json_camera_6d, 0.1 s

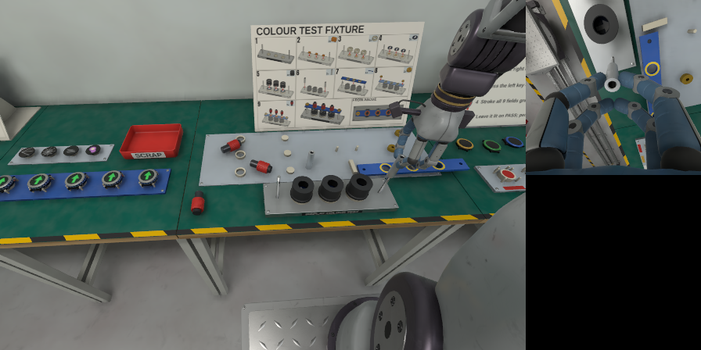R 333 -36 539, 1 63 78, 21 -76 62, 13, tips 18 -15 147, 18 14 147, -18 8 144, -18 -6 144. Base. Head -4 51. Camera 546, 0 -63 -78
{"arm": {"position": [0.333, -0.036, 0.539], "rotation": [-0.979, -0.155, 0.136, 0.206, -0.760, 0.617], "gripper": 0.013, "thumb": [0.018, -0.015, 0.147], "index": [0.018, 0.014, 0.147], "middle": [-0.018, 0.008, 0.144], "ring": [-0.018, -0.006, 0.144]}, "base": [0.000, 0.000, 0.000], "head": [-0.066, 0.887]}

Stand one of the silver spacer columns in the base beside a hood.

{"arm": {"position": [0.333, -0.021, 0.557], "rotation": [-0.979, -0.155, 0.136, 0.206, -0.760, 0.617], "gripper": 0.000, "thumb": [0.018, -0.009, 0.144], "index": [0.018, 0.005, 0.144], "middle": [-0.018, 0.006, 0.144], "ring": [-0.018, -0.005, 0.144]}, "base": [0.000, 0.000, 0.000], "head": [-0.066, 0.887]}
